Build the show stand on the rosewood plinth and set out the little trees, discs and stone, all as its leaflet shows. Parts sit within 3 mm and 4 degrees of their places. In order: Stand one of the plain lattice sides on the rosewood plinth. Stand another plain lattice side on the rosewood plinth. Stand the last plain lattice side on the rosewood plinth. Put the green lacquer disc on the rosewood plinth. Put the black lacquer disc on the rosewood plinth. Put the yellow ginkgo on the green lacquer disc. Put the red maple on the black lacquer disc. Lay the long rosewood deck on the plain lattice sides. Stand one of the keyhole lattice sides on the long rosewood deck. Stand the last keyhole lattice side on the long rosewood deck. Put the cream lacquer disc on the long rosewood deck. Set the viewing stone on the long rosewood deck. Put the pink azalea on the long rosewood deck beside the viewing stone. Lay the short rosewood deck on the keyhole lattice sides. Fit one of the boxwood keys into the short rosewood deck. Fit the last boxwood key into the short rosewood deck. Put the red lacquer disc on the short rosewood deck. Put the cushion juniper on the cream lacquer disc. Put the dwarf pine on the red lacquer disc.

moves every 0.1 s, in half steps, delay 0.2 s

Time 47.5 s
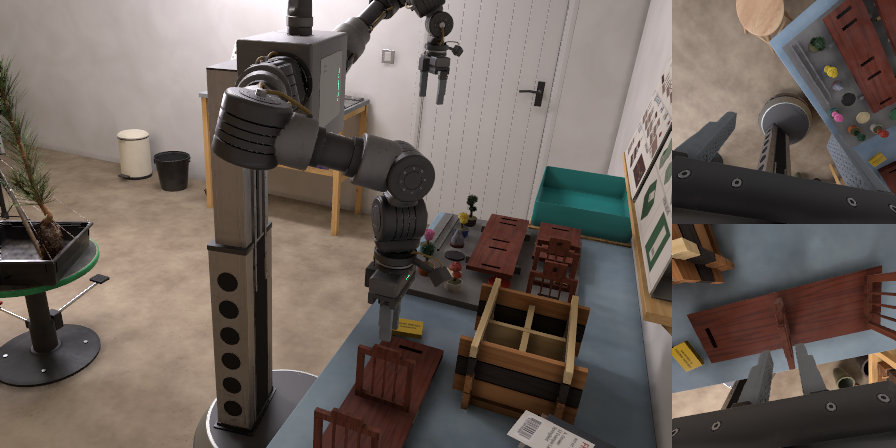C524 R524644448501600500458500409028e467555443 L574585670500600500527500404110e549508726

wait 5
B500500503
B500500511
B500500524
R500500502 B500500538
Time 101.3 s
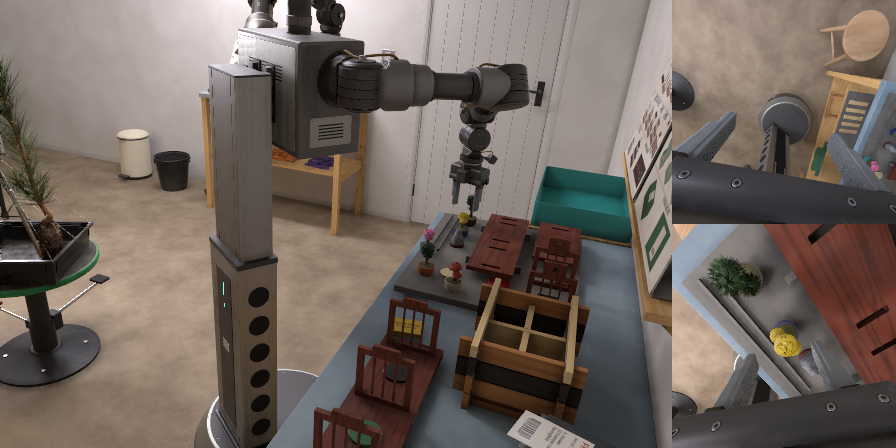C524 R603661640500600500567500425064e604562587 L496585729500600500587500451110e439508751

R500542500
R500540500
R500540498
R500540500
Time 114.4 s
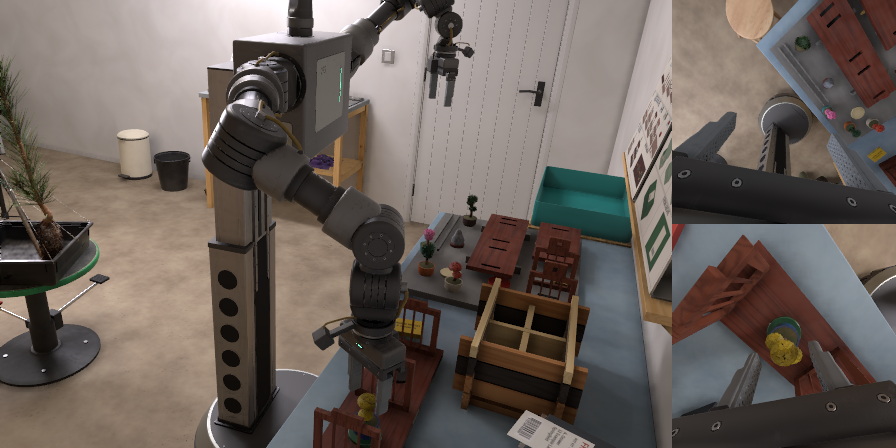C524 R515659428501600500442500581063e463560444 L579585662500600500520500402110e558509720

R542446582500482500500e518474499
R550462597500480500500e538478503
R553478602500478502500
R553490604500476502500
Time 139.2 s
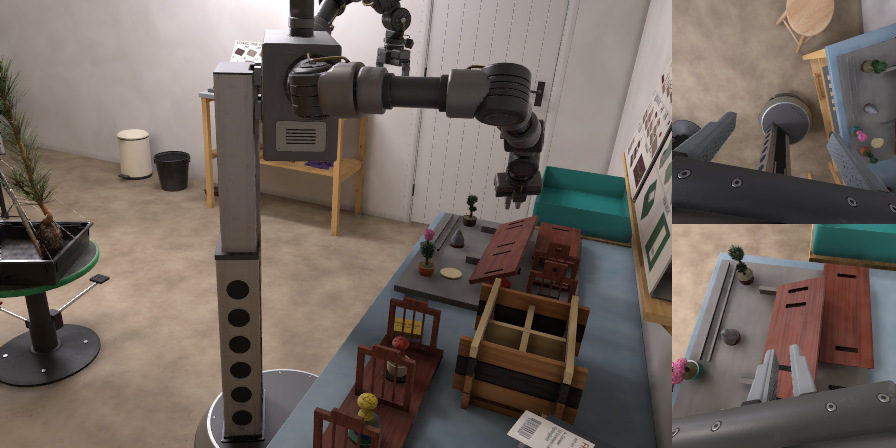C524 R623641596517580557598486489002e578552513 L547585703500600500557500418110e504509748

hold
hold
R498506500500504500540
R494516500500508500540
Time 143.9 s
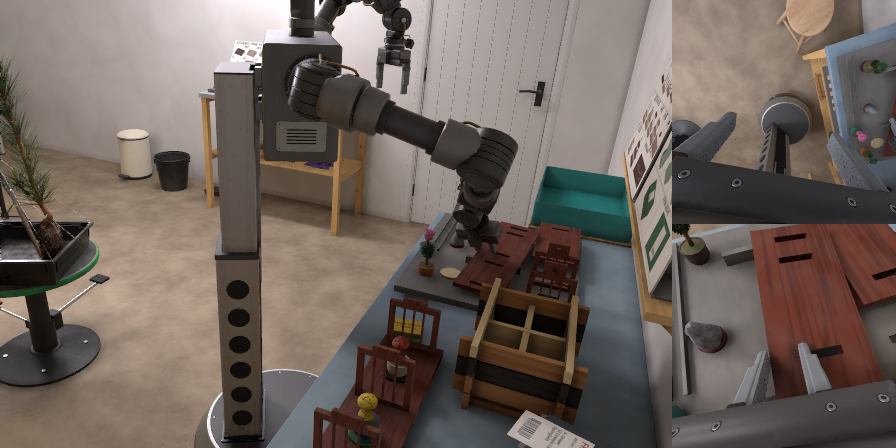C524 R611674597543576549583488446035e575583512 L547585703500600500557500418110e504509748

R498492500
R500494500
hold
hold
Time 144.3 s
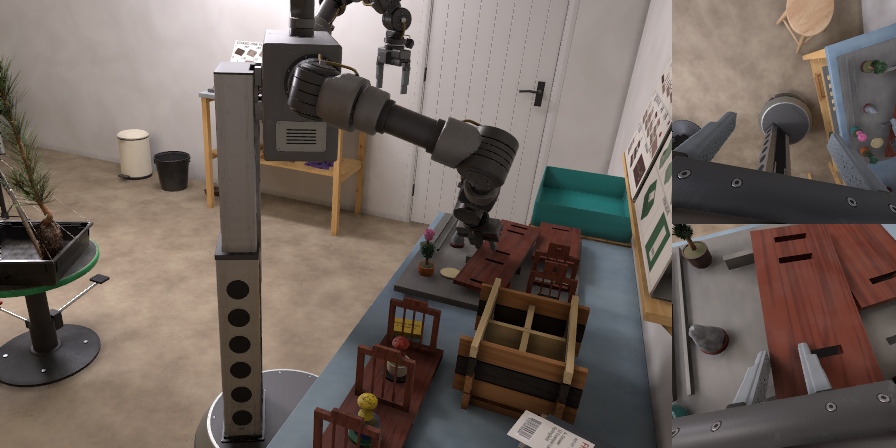C524 R611673598543576549583488446035e575582512 L547585703500600500557500418110e504509748

R500492498498500499500
R498488499494502500500
R498478499494500500500
R498474499494500501500
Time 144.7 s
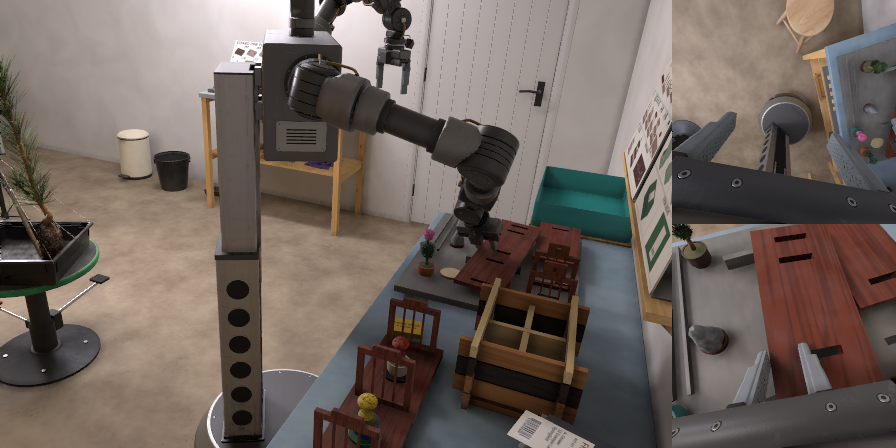C524 R611672597543577547583487445035e575581512 L547585703500600500557500418110e504509748

R500468498494500501500
R500466500492500502500
R498464500
R500464500
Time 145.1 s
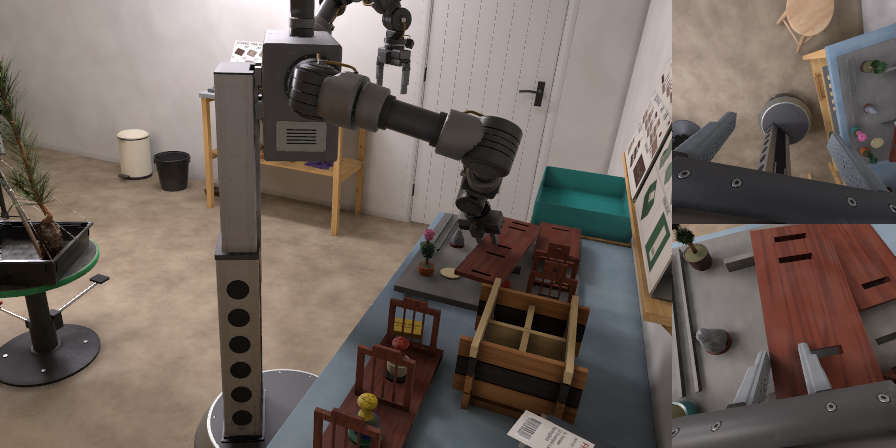C524 R611667597542580544583487446035e577576513 L547585703500600500557500418110e504509748

R500464498
R500464500
R500464500
R498464500
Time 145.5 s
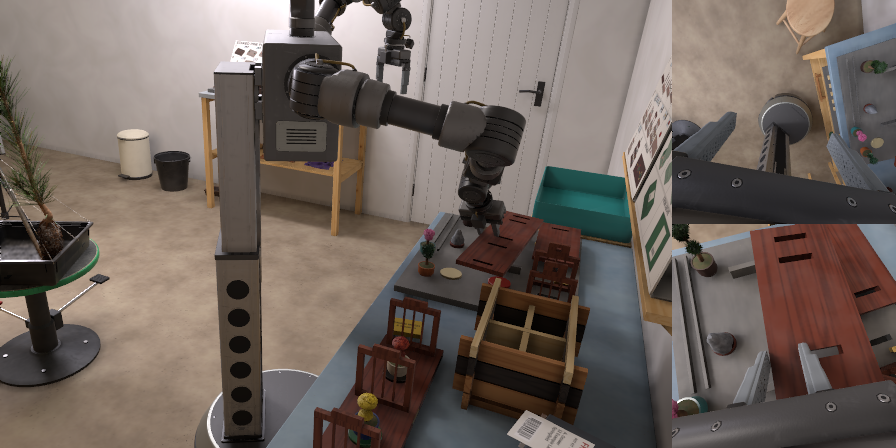C524 R611660597541580543583486446035e577571513 L547585703500600500557500418110e504509748

R498464500
R500464500
R500464500
R500464498
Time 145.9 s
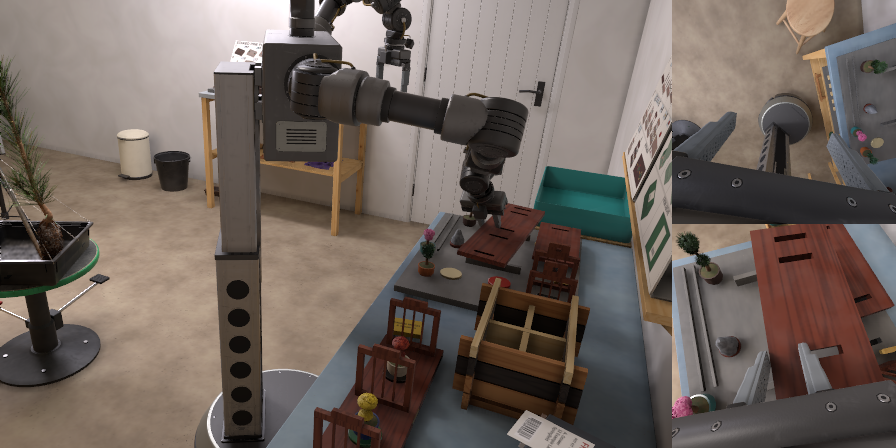C524 R611654597541580543583486446035e578566512 L547585703500600500557500418110e504509748

R500464498
R498464499
R500462500e502466500
R500462500
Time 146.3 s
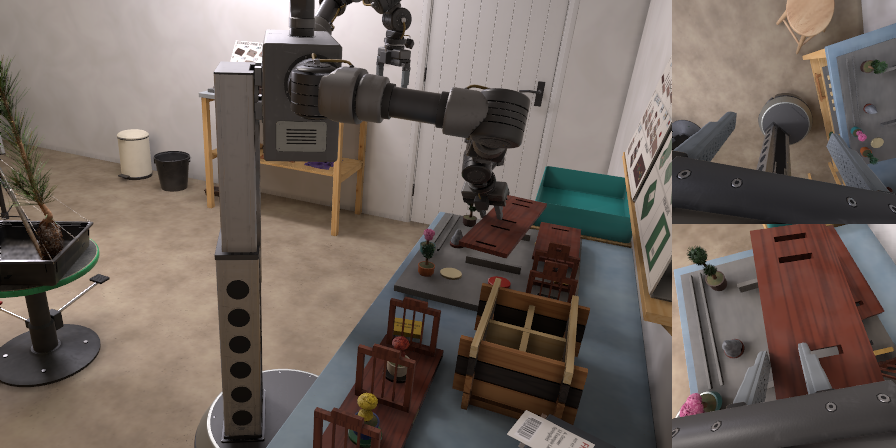C524 R611647597541580543583486446035e578562511 L547585703500600500557500418110e504509748

R500464500
R500468498
R502468493500496498500
R505474488500492498500
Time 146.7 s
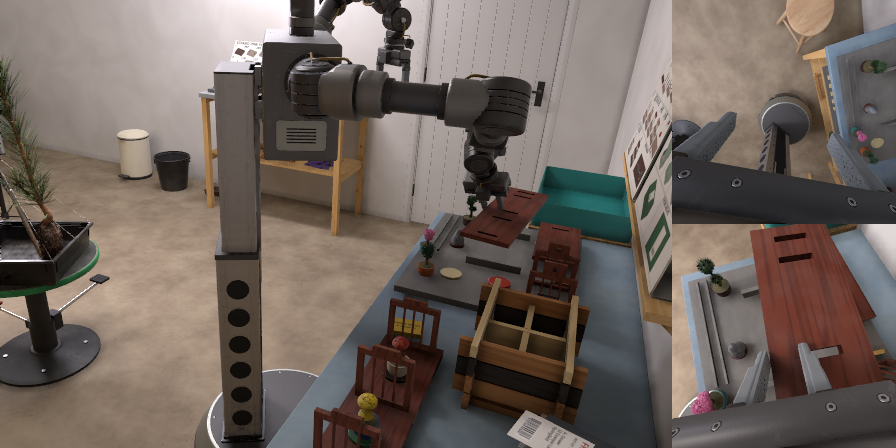C524 R611640597541580543583486446035e578556511 L547585703500600500557500418110e505509748

R508482483500488498500
R513490478501486498500
R514494474500484498500
R515496469500482498500
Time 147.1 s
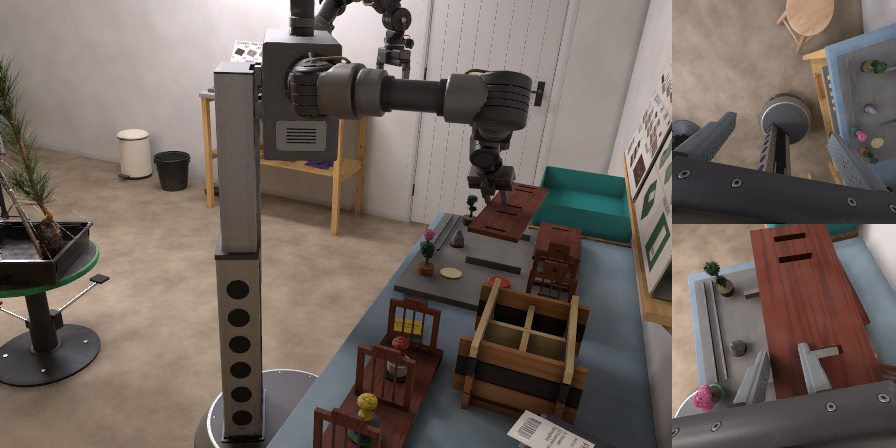C524 R613638594537580547588486454035e576554507 L547585703500600500557500418110e505509748

R515494469500480498500
R517496469500480498500
R516498473500482498500
R514498476500484498500
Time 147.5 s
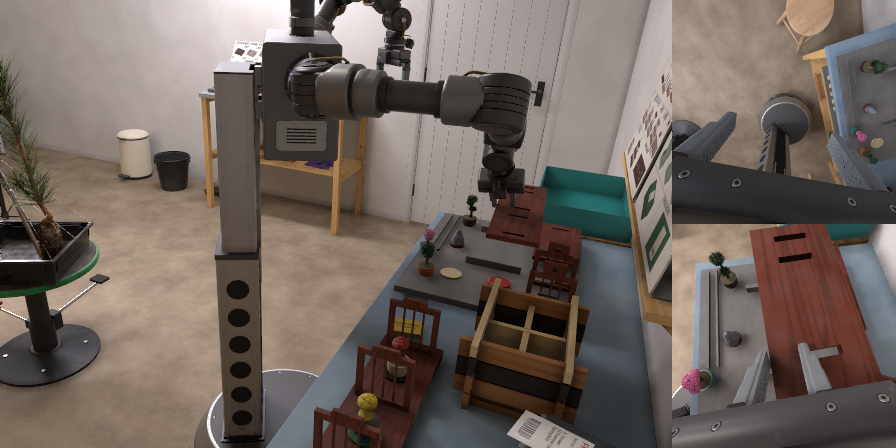C524 R616638588531580551593486465035e573554501 L547585703500600500557500418110e505509748

R511500477500486498500
R509498479500488498500
R508500482500490498500
R507498486500490500500
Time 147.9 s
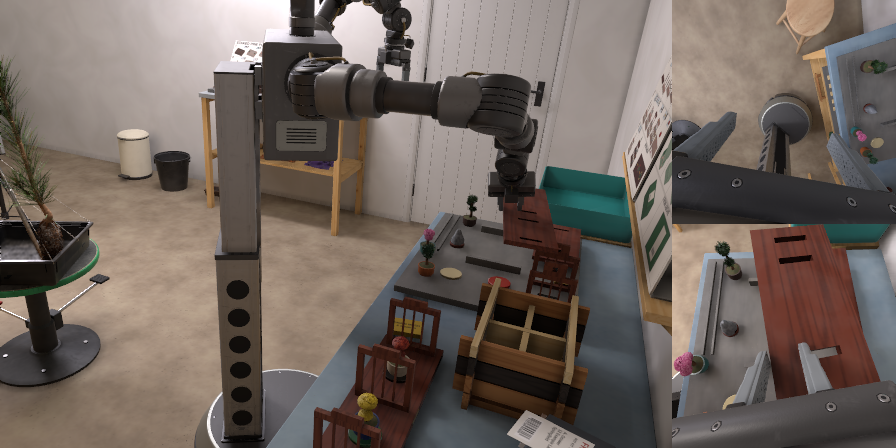C524 R618638584526580554596486475035e572554498 L547585703500600500557500418110e505509748

R505506488500492502500
hold
R501504498
hold
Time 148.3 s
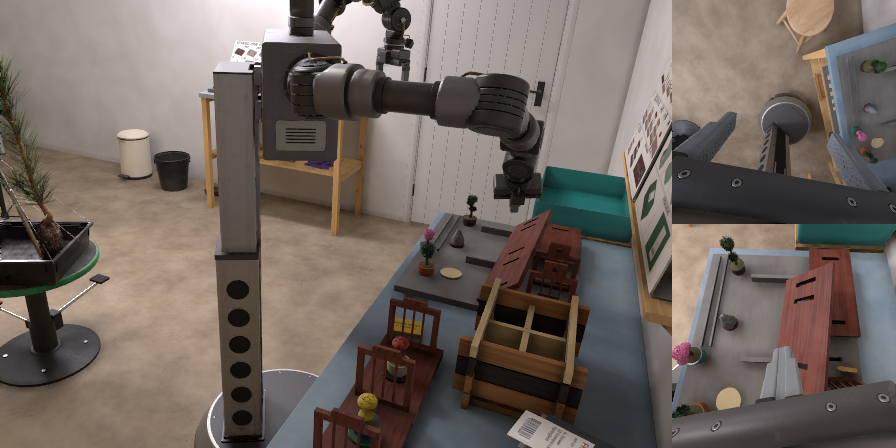C524 R620638582523580555597486480000e571554497 L547585703500600500557500418110e505509748

hold
hold
hold
R498512500500504500540
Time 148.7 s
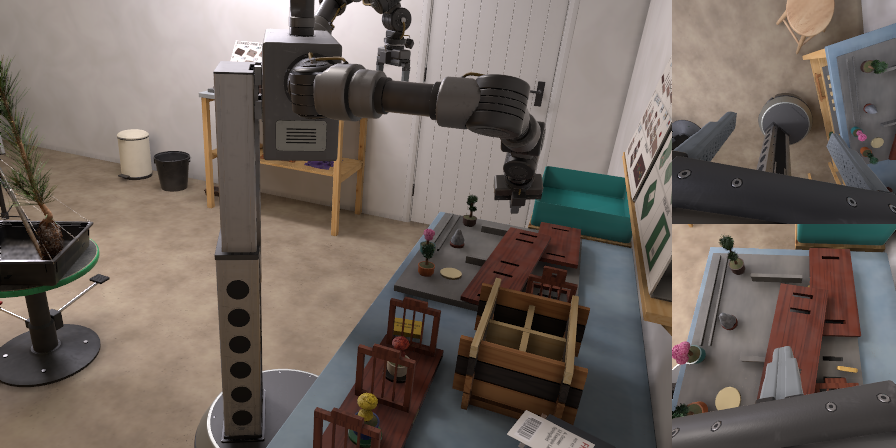C524 R620638582523580555597486480000e571554497 L547585703500600500557500418110e505509748

R494526501500510500540
R489552505500518500540
R483572506500526500534
R479592507500532500500
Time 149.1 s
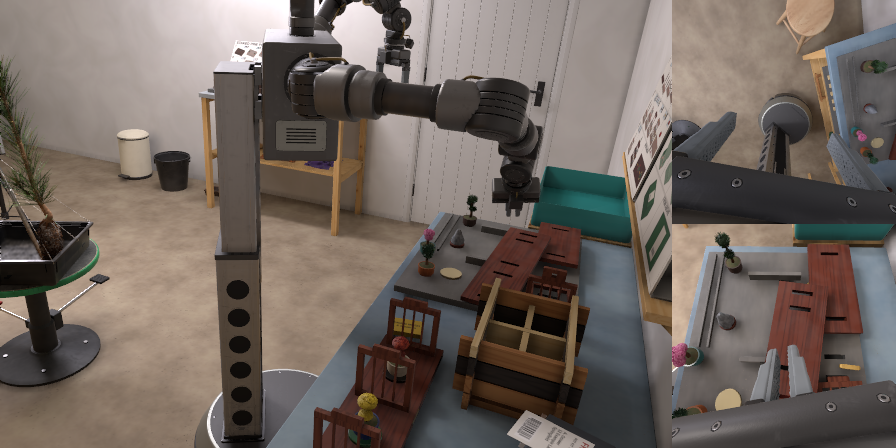C524 R619643582527580554595486474026e572558497 L547585703500600500557500418110e505509748

R477596506500534500500
R481586505500532500500
R485568504500526500500e504548522
R489546505500518498500e503534518
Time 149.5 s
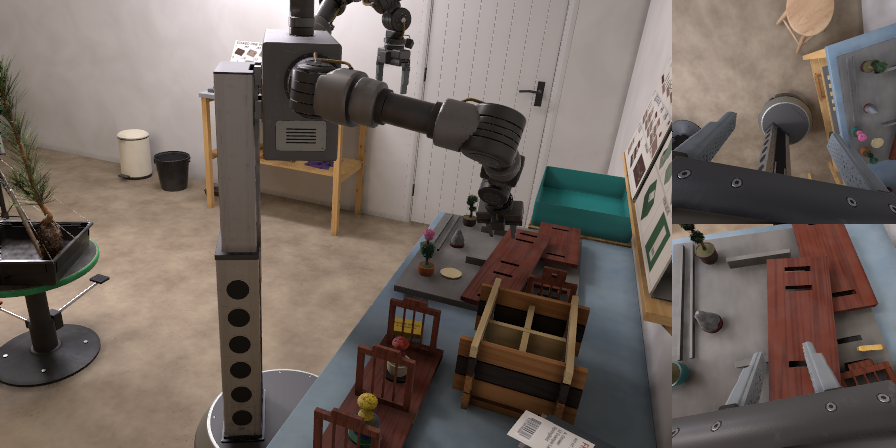C524 R615661583537580547588487454045e572571500 L547585703500600500557500418110e505509748

R492530502500510498500
R496514501500506500500
hold
hold
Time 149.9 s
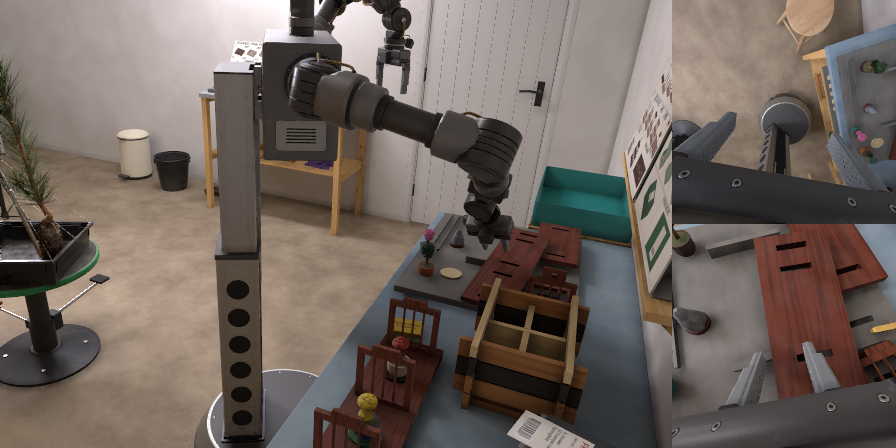C524 R613668584542580543583486446045e572577502 L547585703500600500557500418110e505509748

hold
R500510500501500498500
R498522500504500493500
R498528500506500492500
R500526500508500492500
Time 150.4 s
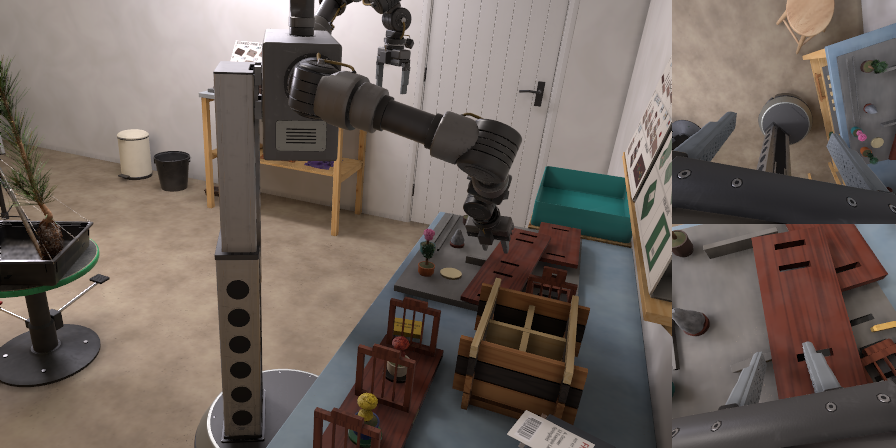C524 R613669584542579544583486446045e571579502 L547585703500600500557500418110e505509748

R502520501506500492500
R500518500506500490500
R500512502
R498512499
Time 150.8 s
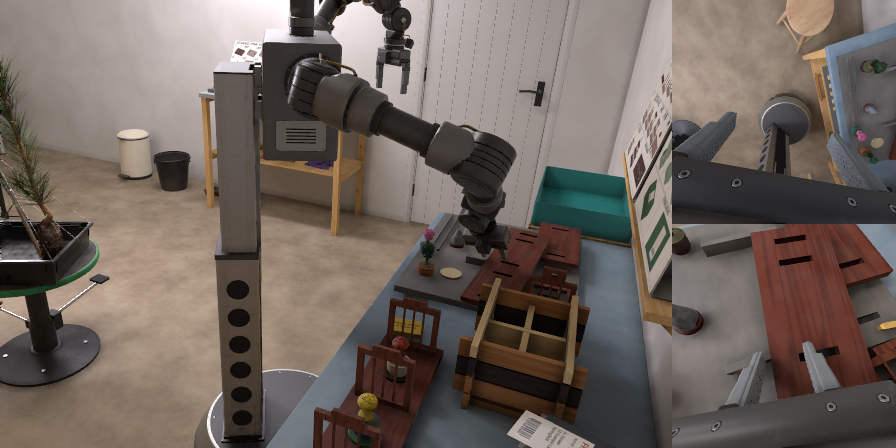C524 R613674584547575547582484445045e569584501 L547585703500600500557500418110e505509748

R500506500
hold
hold
R500502500500500500460
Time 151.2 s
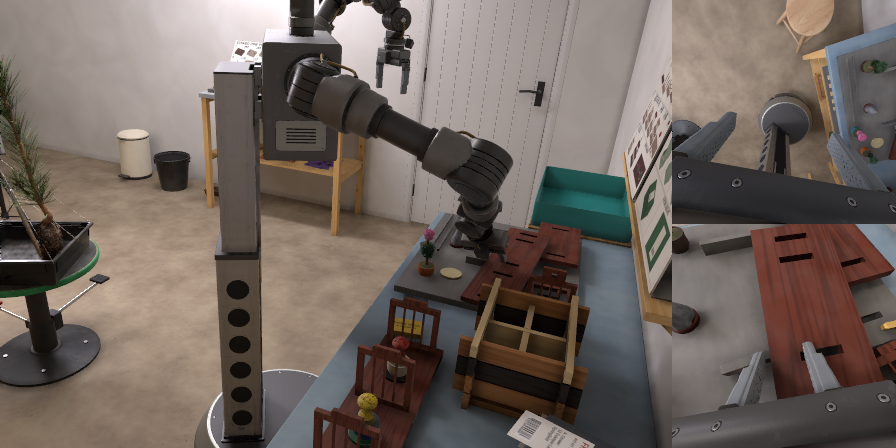C524 R613676584548573548581482445045e569586501 L547585703500600500557500418110e505509748

R500502500500500500460
R500500500500500500460
R498502500500500500464
hold
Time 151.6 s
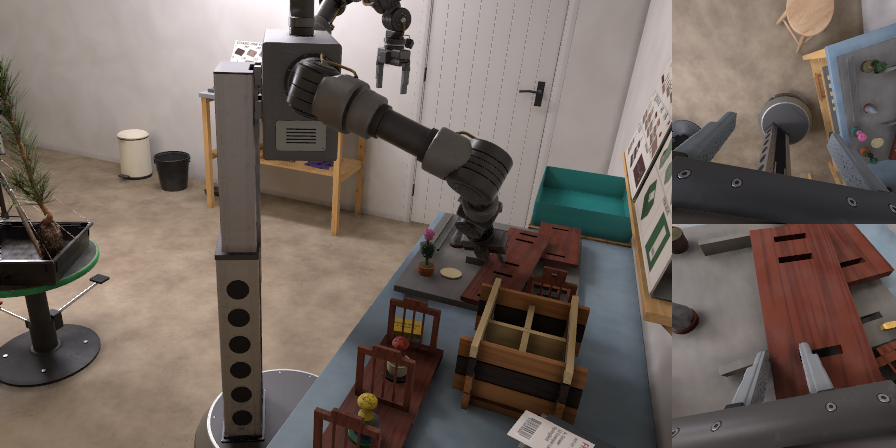C524 R613676584549573548581482445035e569586501 L547585703500600500557500418110e505509748

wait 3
R498498500
R498492500
R496488501
R497482505
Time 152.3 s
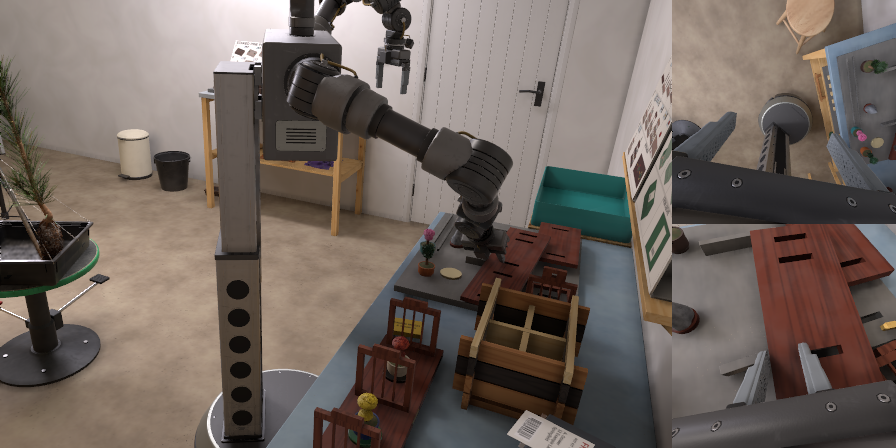C524 R613675584548573548581483445035e568586500 L547585703500600500557500418110e505509748

R488486511
R482490517
R474494521
R474494521
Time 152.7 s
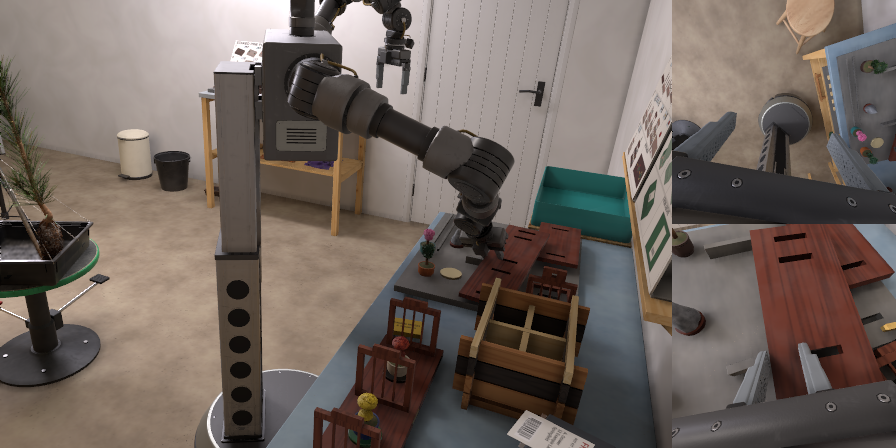C524 R611674587548573548581483445035e569586501 L547585703500600500557500418110e505509748

R474496521
R472498522
R474498521
R474498519
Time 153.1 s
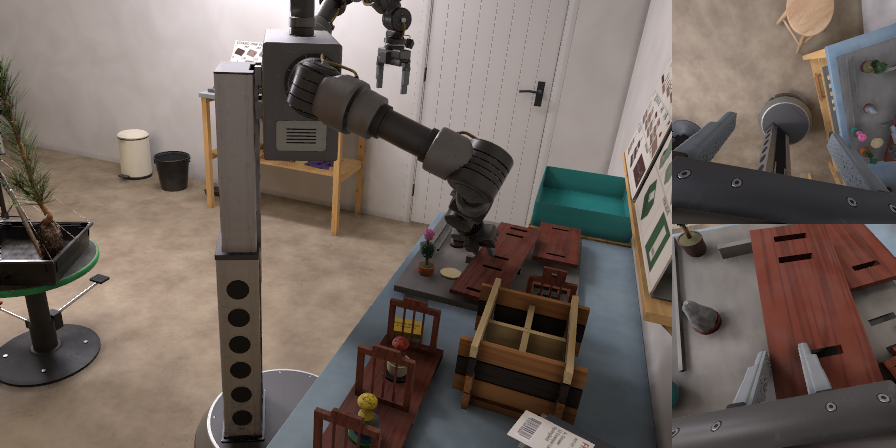C524 R606673590548573548581483445035e569587502 L547585703500600500557500418110e505509748

R481496515
R488496509
R493498504
R496498501
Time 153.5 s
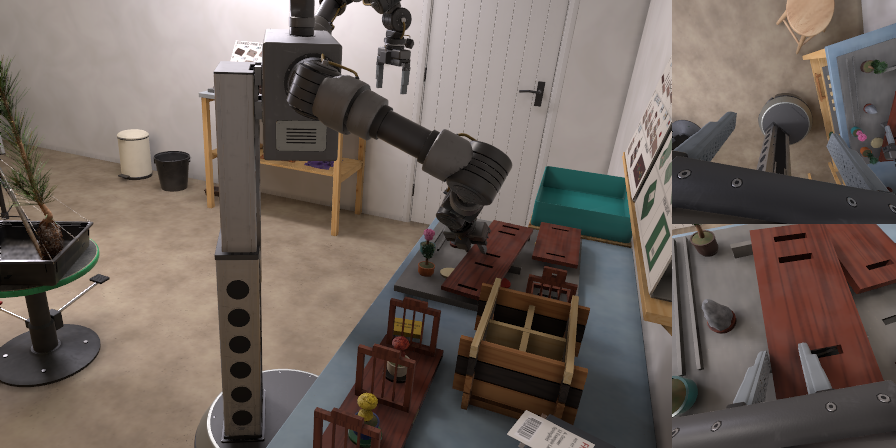C524 R603673593548573548581483445035e569588504 L547585703500600500557500418110e505509748

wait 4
R498496500
hold
hold
R500496500
hold
